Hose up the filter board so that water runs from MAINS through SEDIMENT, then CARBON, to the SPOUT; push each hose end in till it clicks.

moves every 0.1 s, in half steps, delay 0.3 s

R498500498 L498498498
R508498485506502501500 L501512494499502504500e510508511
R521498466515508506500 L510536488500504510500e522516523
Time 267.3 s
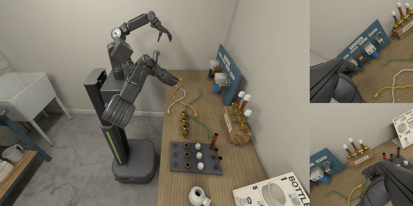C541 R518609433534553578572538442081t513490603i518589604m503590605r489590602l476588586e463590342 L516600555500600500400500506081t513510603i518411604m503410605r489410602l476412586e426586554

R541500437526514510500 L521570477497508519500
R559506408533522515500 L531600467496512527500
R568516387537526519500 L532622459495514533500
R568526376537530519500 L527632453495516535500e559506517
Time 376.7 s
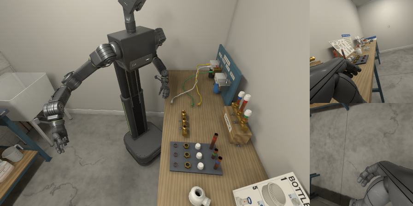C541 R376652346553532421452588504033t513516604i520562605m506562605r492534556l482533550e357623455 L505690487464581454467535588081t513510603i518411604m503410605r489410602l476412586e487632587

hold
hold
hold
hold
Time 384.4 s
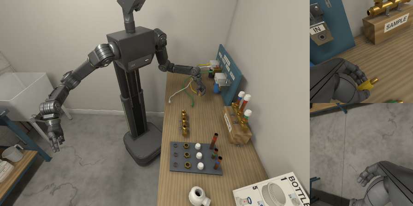C541 R372652347551532420452588505033t513516604i520562605m506562605r492534556l482533550e356623456 L587693493468587462405472516012t512472603i521448605m507446605r491464547l481465543e518654558

L517454532498448527500e543462546
L519456532498448527500e545458546
L519460536498446525500e544452548
L520464537496446525500e542446550
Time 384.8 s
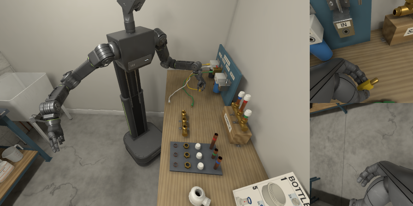C541 R372652347551532420452588505033t513516604i520562605m506562605r492534556l482533550e356623456 L588685499467581452411457489012t512472603i520448605m507446605r491464547l481465543e524648566

L518470542495444523500e531448548
L517476546493444523500e523452545
L513486549493444521500e512454543
L512494551493446521500e506454542
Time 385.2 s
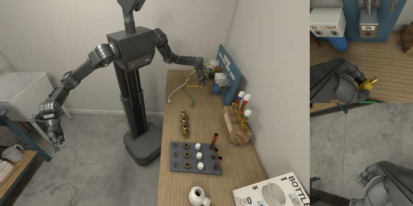C541 R372652347551532420452588505033t513516604i520562605m506562605r492534556l482533550e356623456 L591678504472576441424445465012t513472603i519448605m507447605r491464547l481465543e530640574

L510502551493446521500t506474487i499513495m498514493e504454540
L512508551493446521500t505480492i500509497m498511495e504454538
L515514546491446522500e509456533
L520516541491444520500e514456528
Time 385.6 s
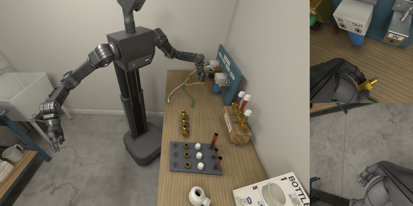C541 R372651347551532420452588505033t513516604i520562605m506562605r492534556l482533550e356623456 L594676511483570431446435447012t513472603i519448605m507447605r491464547l481465543e532633580

L527518532491444520500i498510497e523458521
L534518523491446520500e530462512
L534518513491454518500e530476500
L533514505492466513500t505478490i498511496m499512494e525490492
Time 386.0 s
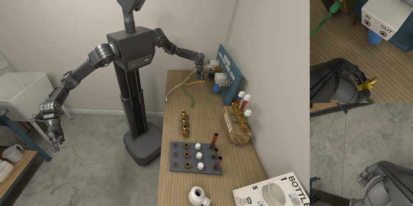C541 R372652347551532420452588505033t513516604i520562605m506562605r492534556l482533550e356623456 L597678518498565424472427438013t514472603i520447605m505447605r491464547l481465543e533626585

L523510503495480507500t505479491i499510496m499511494
L512504500i499510497
Lt504478490i499511496
Lt504475488i498513496m500512494
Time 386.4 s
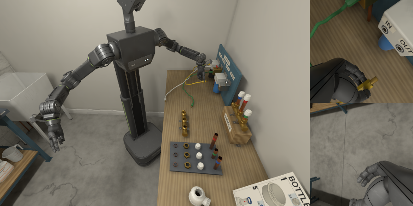C541 R373651347551532420452588505033t513516604i520562605m506562605r492534556l482533550e356623456 L603680520511562422494422437012t514472603i519447605m505447605r491464547l481465543e538623585

Lt504472486i498515495m499514493
Lt505471485i498515494m499515492
L510500499500500502500
L528500496501504504500e533486489
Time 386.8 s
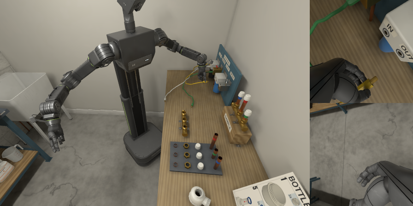C541 R372652347551532420452588505033t513516604i520562605m506562605r492534556l482533550e356623456 L604681520513561422496422438012t514471603i520447605m506447604r491464547l481465543e538623585

L544498493501508506500e554470484
L553498492501510506500e563462478
L554496494501510506500e559466475
L550496495501510506500
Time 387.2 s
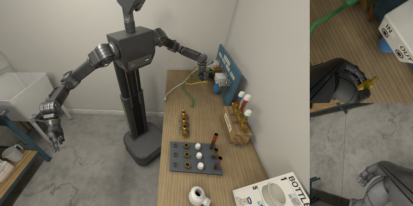C541 R372652347551532420452588505033t513516604i520562605m506562605r492534556l482533550e356623456 L606681520512562422496422438012t514471603i520447605m505447604r491464547l481465543e542622583

L542496494501510506500
L536496495501510506500
L530496496501508506500
L524498498t504474487i497514495m500513494
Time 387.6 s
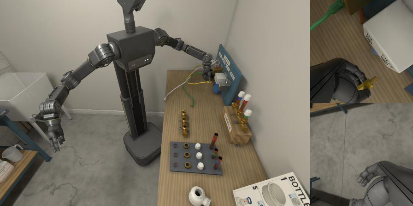C541 R373651347551532420452588505033t513516604i520562605m506562605r492534556l482533550e356623456 L614681519505562422495422438012t514471603i520447605m505447604r491464547l481465543e551617579

L516498500t504471485i497515494m500515493
hold
hold
hold
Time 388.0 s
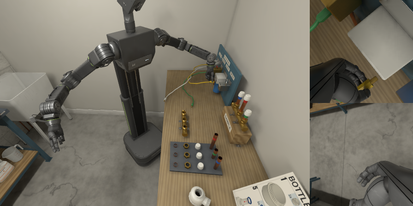C541 R373652347551532420452588505033t513516604i520562605m506562605r492534556l482533550e356623456 L619680518500562422495422438012t514471603i519447605m505447604r491464547l481465543e555617575

hold
hold
hold
hold
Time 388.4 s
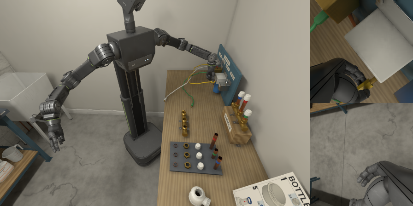C541 R373652347551532420452588505033t513516604i520562605m506562605r492534556l482533550e356623456 L620680518500563422495422438012t513471603i519447605m506447604r491464547l481465543e555616575

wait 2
L500498498
L504498497
L508498499
L512500498
L512500498
L512498498
hold
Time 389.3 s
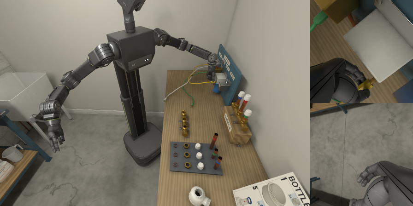C541 R373652347551532420452588505033t513516604i520562605m506562605r492534556l482533550e356623456 L621680518499563422495422438012t513471603i519447605m506447604r491464547l481465543e556617574

hold
hold
L510502499
L510506497t508472485m499516491
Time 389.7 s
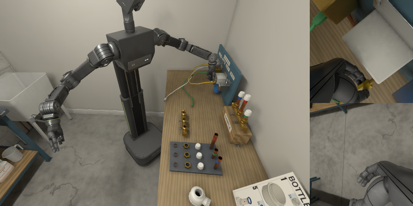C541 R372652347551532420452588505033t513516604i520562605m506562605r492534556l482533550e356623456 L621680517499563422495422438012t512471603i518447605m506446604r491464547l481465543e557617573

L512506496
L514504496
L518500497
L522500497t510471485i499514495
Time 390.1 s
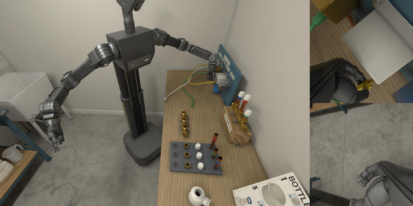C541 R372652347551532420452588505033t513516604i520562605m506562605r492534556l482533550e356623456 L621681517499563422495422438012t511471603i518447605m507446604r491464547l481465543e557617573

hold
Lt507472486m496514494
hold
hold
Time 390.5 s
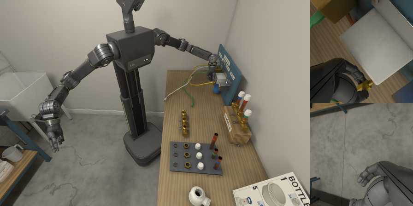C541 R372652347551532420452588505033t513516604i520562605m506562605r492534556l482533550e356623456 L622681517499563422495422437011t509471603i519448604m508446604r491464547l481465543e557618572

hold
hold
Li499515494m500515493
L496496503
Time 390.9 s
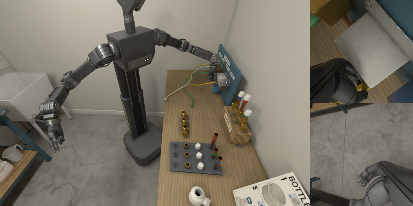C541 R373651347551532420452588505033t513516604i520562605m506562605r492534556l482533550e356623456 L624681516499563422495422438011t508471603i519448605m505446605r491464547l481465543e558618571

L496496503
L495496505
hold
hold
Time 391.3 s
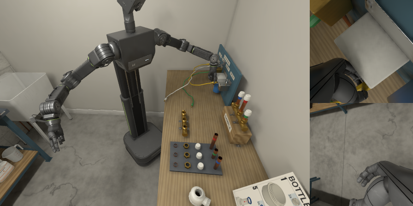C541 R372652347551532420452588505033t513516604i520562605m506562605r492534556l482533550e356623456 L624681517500562422495422438011t508471603i521449604m506446605r491464547l481465543e558618571

hold
hold
L502498502501500504500
L508496501501500510500
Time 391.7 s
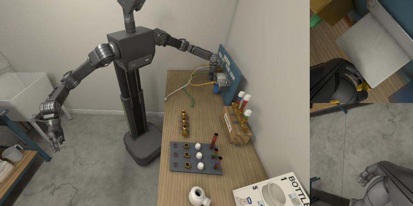C541 R373652347551532420452588505033t513516604i520562605m506562605r492534556l482533550e356623456 L623681517499563422495422438011t508471603i521449604m506446605r491464547l481465543e557617572

L514496500501500510500
L516496500
L516498500
L514498500
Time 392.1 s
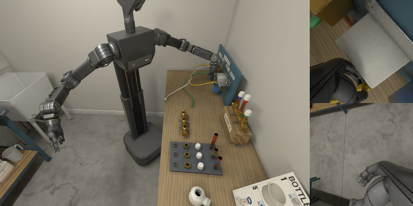C541 R372652347551532420452588505033t513516604i520562605m506562605r492534556l482533550e356623456 L624681517497563422497422437011t508471603i521449604m506446605r491464547l481465543e559617570

L514498500
hold
hold
Lt511472486i497514494
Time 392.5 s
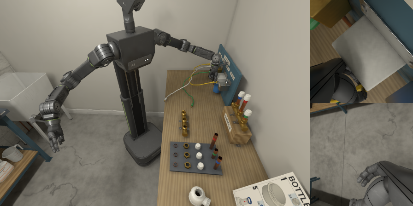C541 R372652347551532420452588505033t513516604i520562605m506562605r492534556l482533550e356623456 L625680517496563422499422437011t507471603i521449604m506446605r491464547l481465543e560618568

hold
hold
hold
L506502501500500500500t507483494i499508497m499509496
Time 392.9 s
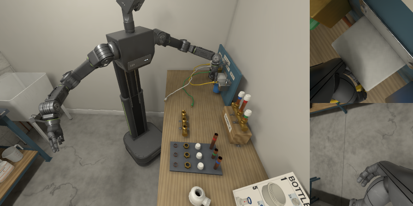C541 R372652347551532420452588505033t513516604i520562605m506562605r492534556l482533550e356623456 L626680516496563422499422437011t506471603i520449604m506446605r491464547l481465543e561618567

L508500501t501498500i500501500m500501500
L510500500500502500500t500501500i500499500m500499500e506490499
Lt501501500i500498500m500499500
Lt502501499i501497500m500499499
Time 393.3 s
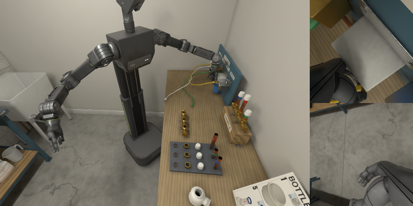C541 R372652347551532420452588505033t513516604i520562605m506562605r492534556l482533550e356623456 L626680517497563423499423437012t506472603i519449604m505445605r491464547l481465543e561618567

Lt502501499i501496500m500499499
Li501495500
hold
L506500501t502499500i501495501
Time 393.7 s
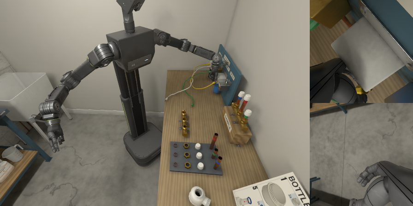C541 R372652347551532420452588505033t513516604i520562605m506562605r492534556l482533550e356623456 L626680516497563423499422437018t505476603i519448604m506441605r491464547l481465543e561617568

Lt508497501i501497501m499502500r501502509l501503507
L502502498500500498500t509486498i500503500m499507498r501502507l501502505e501490506
L495506493499492494500t508476492i500510497m499512496r500501503l501501502
L486508488499484490500t505471487i499513495m499516493r500500498l500500498
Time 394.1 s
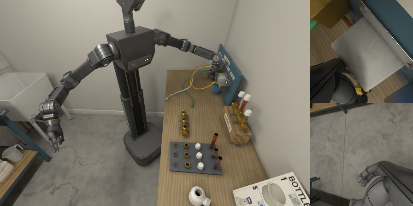C541 R372652347551532420452588505033t513516604i520562605m506562605r492534556l482533550e356623456 L626680516497563422499422437020t506476603i519447604m506441605r491465548l482465544e561617568

L480512485498480488500t503478491i499510497m499514495l500500498
L478508487499482490500t501483494i499507498m499512496r500500498l500500498
L482504491499488494500t501489497i500505499m499509498r500500498
Lt501493498i500502499m499507498r500500498l501499498
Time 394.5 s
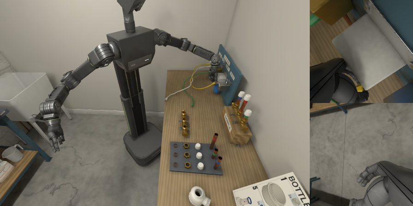C541 R373651347551532420452588505033t513516604i520562605m506562605r492534556l482533550e356623456 L625682515505563422500422437014t509471603i519449604m506441605r492466551l482467546e560615571

Lt501496499i500501500m500506499r500499498
Lt502485495i499505498m499512496l500499499
Lt505470485i498514494m499519491
Lt509459474i497520490m498525487r499499500
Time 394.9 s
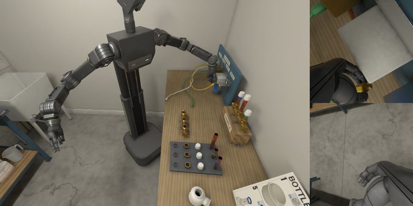C541 R372652347551532420452588505033t513516604i520562605m506562605r492534556l482533550e356623456 L623682514511563423501422437016t508473603i520449604m506441605r492466549l483466544e558615573

Lm498525487r499499499
Li497518491m497526487
Lt516462476m496527486l500499499
Lt520473486i498512495m496524488r500499499
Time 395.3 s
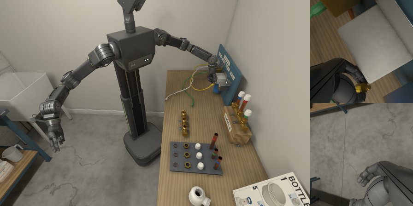C541 R373651347551532420452588505033t513516604i520562605m506562605r492534556l482533550e356623456 L623682514511562423501422437009t501469601i519453603m508442605r491465548l482466544e558615573

Lt521480492i499507497m496520492
Lt522482494i499506498m496522491
Lt522480493i498507497
Lm493523490
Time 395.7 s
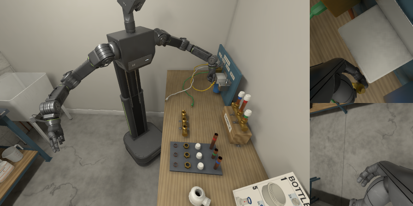C541 R373652347551532420452588505033t513516604i520562605m506562605r492534556l482533550e356623456 L623682514511562423501422437000t492458595i519460601m509443606r491464547l482465543e558615573

Lt522481492i498508497m493524489
L500500502
L502502500t523481492i498508496m493524488
L504502499
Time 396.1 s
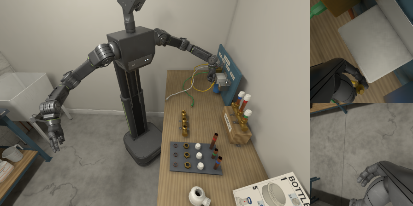C541 R373652347551532420452588505033t513516604i520562605m506562605r492534556l482533550e356623456 L623682514511562423501422437000t492455595i518462601m511444607r491464547l482465543e558615573

Lm494525487
Li498505498m493526487
hold
hold
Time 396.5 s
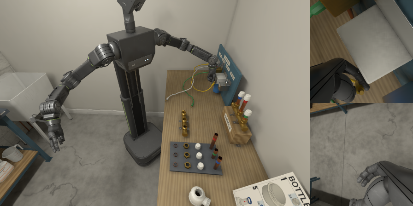C541 R373652347551532420452588505033t513516604i520562605m506562605r492534556l482533550e356623456 L624683513511562423501422437000t493451593i518467599m510443608r491464547l482465543e558616572

Lt522485494i499500500m494527485
L498498502500500498500
L493500505499506494500
L491500505498512488500
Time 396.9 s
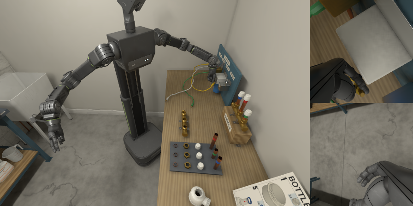C541 R373652347551532420452588505033t513516604i520562605m506562605r492534556l482533550e356623456 L624683513511562423501422437000t493450593i517471597m510444609r491464547l482465543e558616572

L497500505498512488500t521489498i501498502m493524487
L506500501499510492500t521496503i502496503m494520490
L514500498i501497503m498507498
L518500495t514494498i500501500m498509496
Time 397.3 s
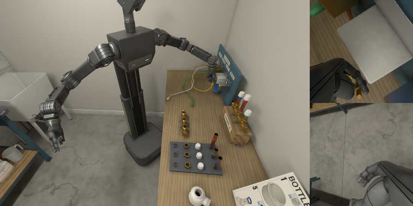C541 R373652347551532420452588505033t513516604i520562605m506562605r492534556l482533550e356623456 L623683514511561422495422438000t501443592i516470598m506459602r491464547l482465543e557615574

L516500496t515487492i498506496m497513492
Lt518483488i497509494m498516489
Lt519480485i497509494m498517488
Lt519480484m498517488
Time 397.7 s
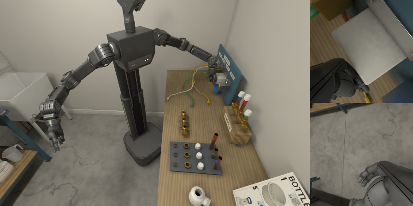C541 R373652347551532420452588505033t513516604i520562605m506562605r492534556l482533550e356623456 L626683513509561421492422438000t499445593i516470599m505459603r491464547l482465543e558616572

Lt517485488i500500501m498514490r500499499l500500499
Lt516489492i501497503m498511492
Lt512502501i504487507m500501498r500500501l500500501
Lt510524510i505476508m501488502r500502504l500501504
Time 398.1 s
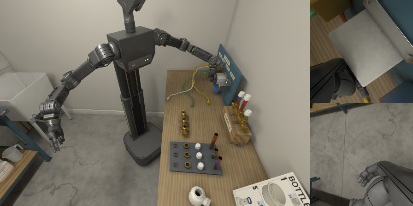C541 R373652347551532420452588505033t513516604i520562605m506562605r492534556l482533550e356623456 L626683513509561421492422438000t500442592i514477595m505460602r491463547l482464542e558616572

Lt507536512i504474507m502481504r500502506l501502505
Lt505535511i503478504m502482503l501502506
Lt505527507i502478502
Lt505511502i501482501m499496500r500500502l501501502
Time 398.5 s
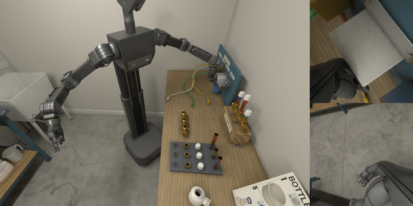C541 R372652347551532420452588505033t513516604i520562605m506562605r492534556l482533550e356623456 L626683513510561422492422438000t502455597i518459603m507452604r491465550l481466545e558616572

Lt505503501i501485501m499500500l500500501
Lr500500502l500500501
L500500502t502499500m499501500
L496498501500500500500t501499500i501500500m499501500
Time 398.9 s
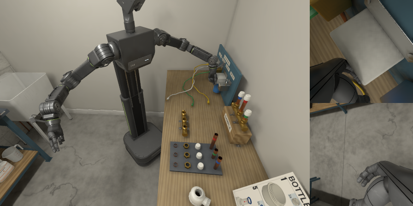C541 R372652347551532420452588505033t513516604i520562605m506562605r492534556l482533550e356623456 L626683513510561422492422438030t510481604i519437605m507440605r492465553l482467549e558616572

L490498501501496504500t501499500i501502501r500501501
L484496502501492506500t501498500i500502500m499502500
L478496501501488510500i500504500
L478496501501488508500t501498500i500506500m499502500
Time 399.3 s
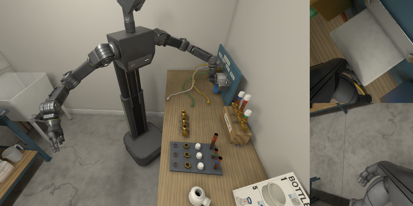C541 R372652347551532420452588505033t513516604i520562605m506562605r492534556l482533550e356623456 L625683513510561422493422438030t512480604i520435605m506441605r492465555l482467550e558616572

L484496500i500505500
Li500505500
Lt501493498i499503499m500503499
Lt500499500i500501500m500500501
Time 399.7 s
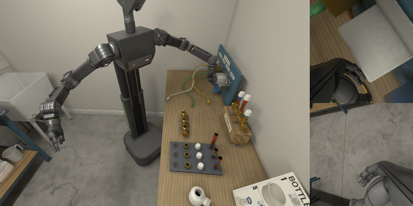C541 R373652347551532420452588505033t513516604i520562605m506562605r492534556l482533550e356623456 L622682514512562423500422437024t513478604i520440605m505444605r492466555l482467550e558615574

Lt500497500i500505500m500504500
Li500503501m500504501
Lt500497500i500505500m500505500
Lt500497500i500506500m500505500
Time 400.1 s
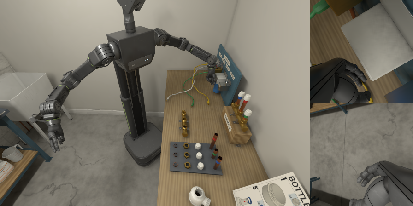C541 R373651347551532420452588505033t513516604i520562605m506562605r492534556l482533550e356623456 L622682514512562423501422437018t513475604i520444605m505445605r492466555l482467550e557615574

Lt500497501i500506500m500505500
Lt500497500i500506500m500505500
Lt500496500i500506500m500505500
Lt500495500i500506500m500505500
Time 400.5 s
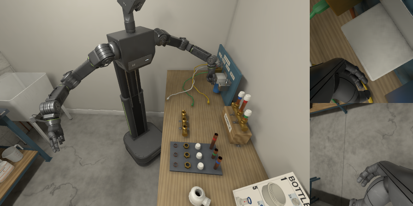C541 R373652347551532420452588505033t513516604i520562605m506562605r492534556l482533550e356623456 L622682514512562423501422437008t513472604i520451606m505452605r492466555l482467550e557615574

hold
Lt499495500
Lt500491497i498506498m500505498
Lt503474487i496514494m499513492r500500498l500500498
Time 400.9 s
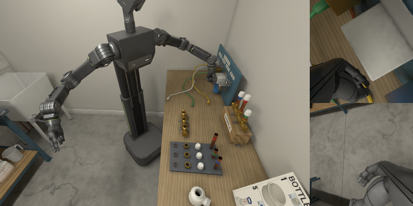C541 R373652347551532420452588505033t513516604i520562605m506562605r492534556l482533550e356623456 L622682514512562423501422437000t513467605i520457606m505457606r492466555l482467550e557615574

Lt504471484i496515493m498514491l501500498
Lt504475487i497513494m499511493r500500497
Lt502483492i499509496m499507496l501499498
Lt501493496i501504498m499502498r500500498l501500498
